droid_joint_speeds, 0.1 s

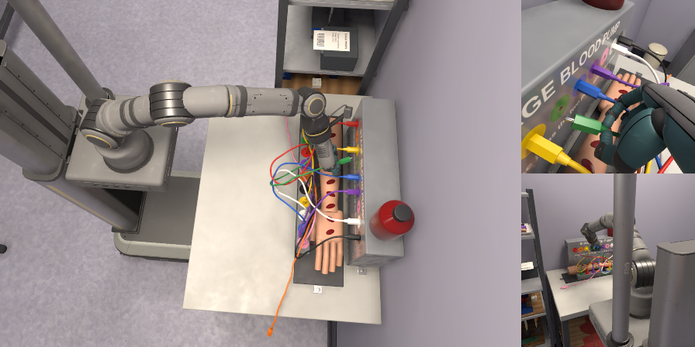R joints 11 47 28 70 118 -60 -43, 659 -22 971, 47 15 -87, 0 -99 -17, 0, tips 12 32 90, 17 45 91, 6 38 53. Torso joints 552. Base. Camera 489 -413 1901, -3 35 -94, 100 8 -1

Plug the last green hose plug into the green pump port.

[0.00, 0.01, 0.00, -0.01, 0.00, 0.00, 0.00, 1.00, 0.000, -0.015, 0.010, 0.000, 0.015, 0.010, 0.000, 0.000, 0.000, 0.000, 0.000, 0.000, 0.00]
